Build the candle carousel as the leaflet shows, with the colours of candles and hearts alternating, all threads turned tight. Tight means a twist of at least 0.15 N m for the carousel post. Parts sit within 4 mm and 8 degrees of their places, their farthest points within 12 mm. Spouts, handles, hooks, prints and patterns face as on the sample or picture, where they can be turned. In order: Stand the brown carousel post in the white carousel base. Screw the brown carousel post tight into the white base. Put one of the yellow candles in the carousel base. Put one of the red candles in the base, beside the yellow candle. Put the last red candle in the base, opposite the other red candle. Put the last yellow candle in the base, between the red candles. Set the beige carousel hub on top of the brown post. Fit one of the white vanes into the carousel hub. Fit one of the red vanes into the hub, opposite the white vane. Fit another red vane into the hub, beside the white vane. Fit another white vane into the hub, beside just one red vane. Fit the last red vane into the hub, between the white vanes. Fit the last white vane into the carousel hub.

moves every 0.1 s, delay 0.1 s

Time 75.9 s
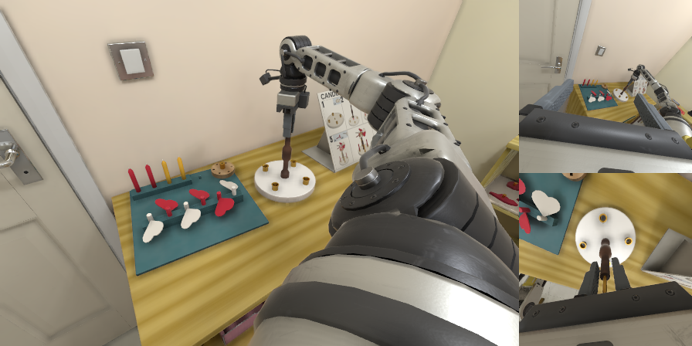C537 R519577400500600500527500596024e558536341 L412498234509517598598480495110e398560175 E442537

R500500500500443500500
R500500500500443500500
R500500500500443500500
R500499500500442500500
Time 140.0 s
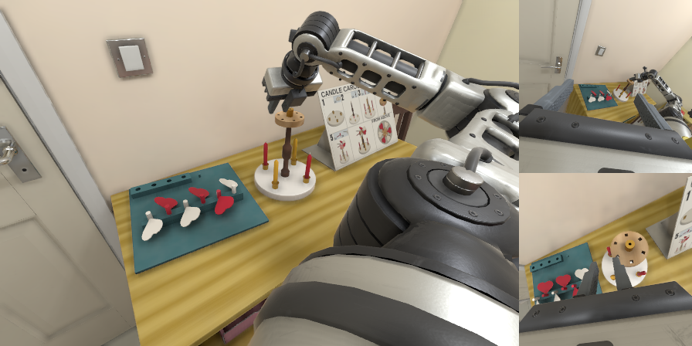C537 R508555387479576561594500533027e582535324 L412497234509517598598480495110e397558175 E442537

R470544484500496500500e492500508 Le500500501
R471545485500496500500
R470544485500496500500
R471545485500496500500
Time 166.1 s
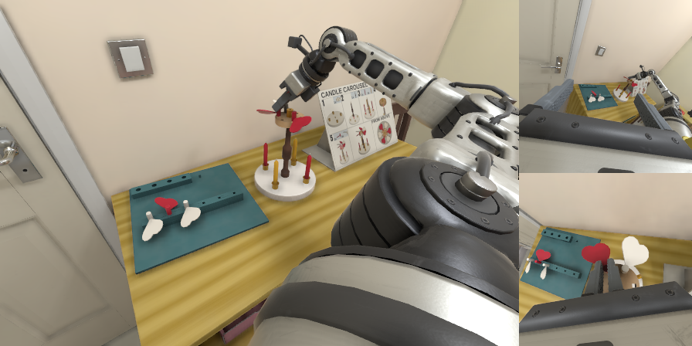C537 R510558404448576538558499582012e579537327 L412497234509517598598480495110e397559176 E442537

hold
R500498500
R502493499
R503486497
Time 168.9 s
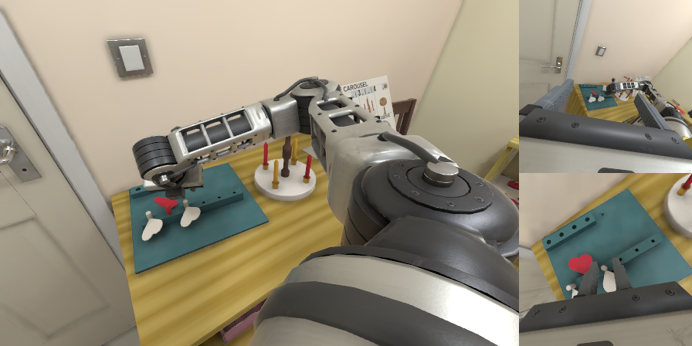C537 R451595359491580560599500515026e523538349 L412497234509517598598480495110e397558176 E442537

hold
hold
hold
R497507500
R494515500
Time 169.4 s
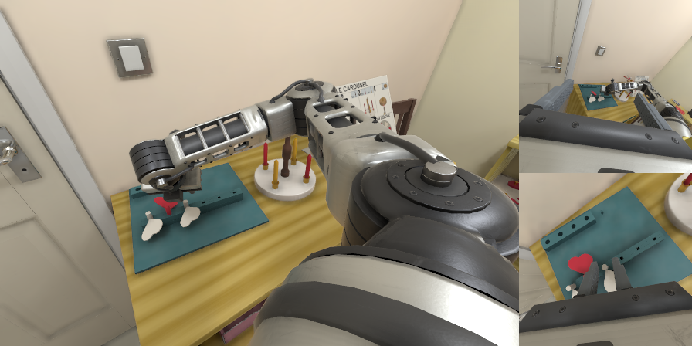C537 R450596358492580560599500514026e522538349 L412497234509517598598480495110e397558176 E442537

R494520502
R496520505
R498518505e496504499
R499515505e499501500
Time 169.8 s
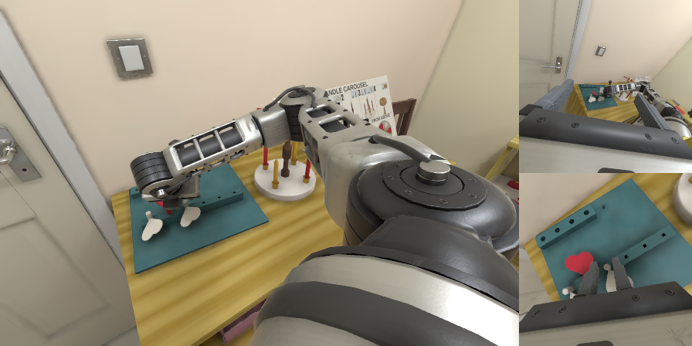C537 R448603359492580560599500514026e519541348 L412497234509517598598480495110e397558176 E442537

R500508503
hold
hold
R500500500500500500474
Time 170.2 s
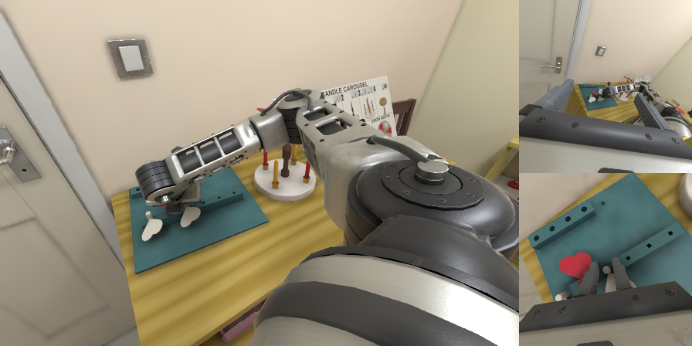C537 R448607361492580560599500514026e518542348 L412497234509517598598480495110e397559176 E442537

hold
hold
hold
hold
hold
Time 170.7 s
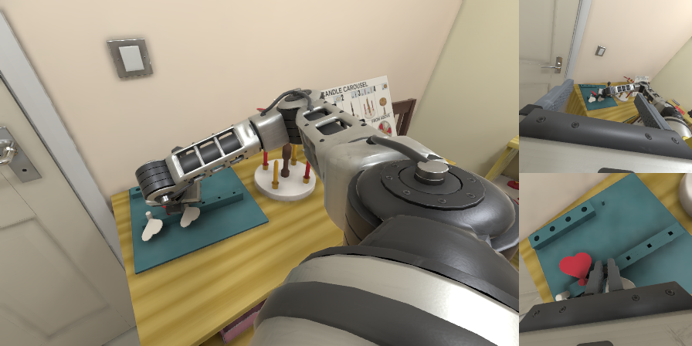C537 R448607361492580560599500514010e518542348 L412497234509517598598480495110e397559176 E442537

R500492499
R500483500
R500475500
R502471501500498500500
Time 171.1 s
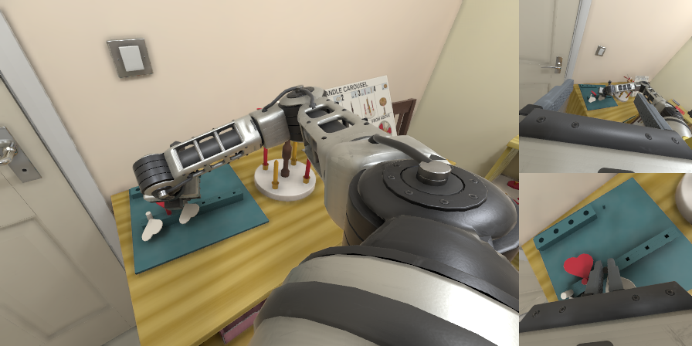C537 R448603361492580560599500514010e519541348 L412497234509517598598480495110e397559176 E442537

R509468505500495500500
R518466510500493500500
R527465514499491500500
R534465518499489500500
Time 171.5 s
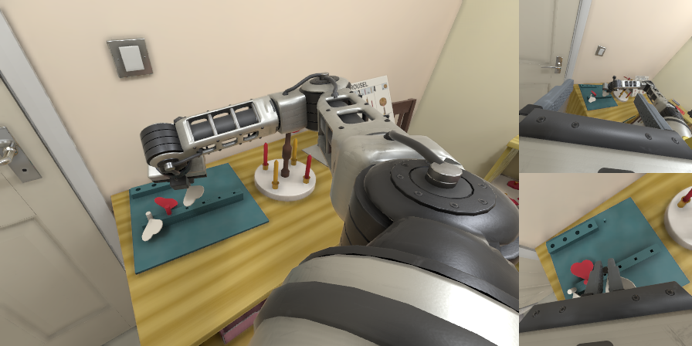C537 R453589363487580559598500522010e527536349 L412497234509517598598480495110e397559176 E442537

R537466520500489500500
R538467519500489500500
R538467519500489500500
R538467520500489500500
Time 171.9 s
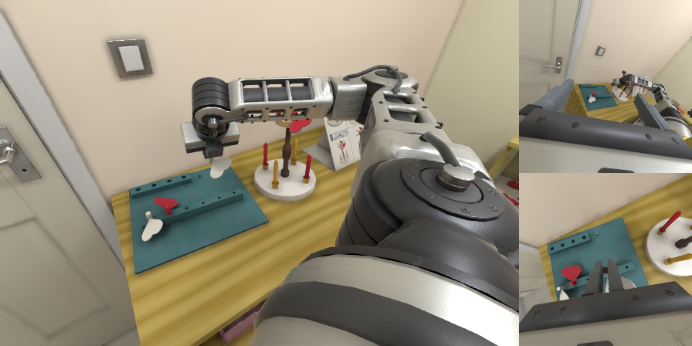C537 R469574371477580555593500537010e551533345 L412497234509517598598480495110e397559176 E442537

R538468520500488500500
R538468520500488500500
R538468519500489499500
R538468519500489499500e520509483
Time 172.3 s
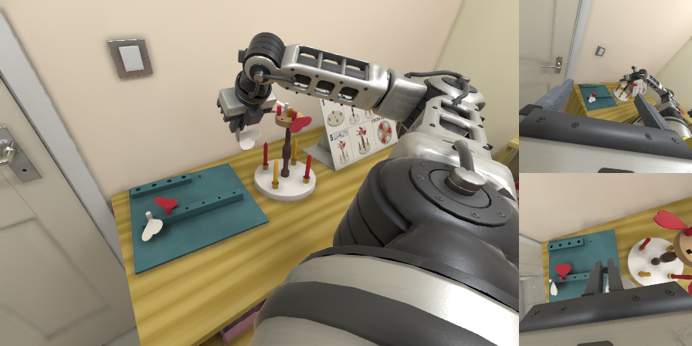C537 R485561380468580550585501552010e569533335 L412497234509517598598480495110e397559176 E442537

R539469520500489500500
R540471520500489500500
R539474520500489499500
R537478519500490499500
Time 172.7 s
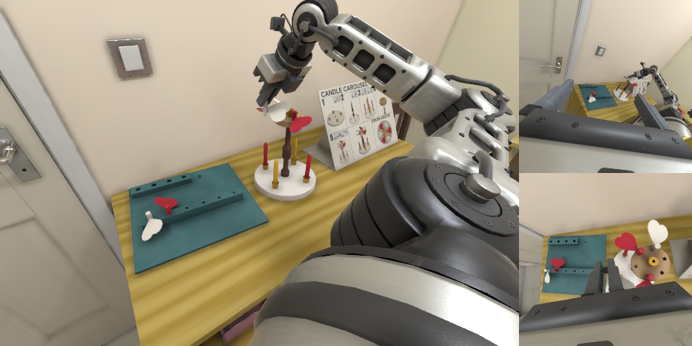C537 R502547388461580544576501565010e577536329 L412497234509517598598480495110e397558176 E442537

R535483518500491500500
R533488516500492500500
R528495514500493500500
R523502512500494499500e500505499
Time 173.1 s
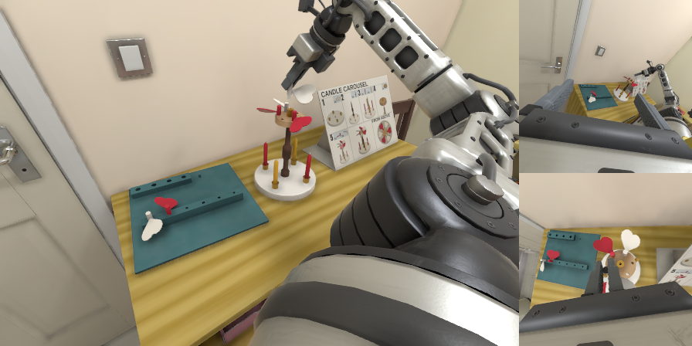C537 R516541395455581538566501575010e578537327 L412497234509517598598480495110e397558176 E442537

R519509509501495499500
R515514507501495500500
R510518505500496500500
R505517503499496500500
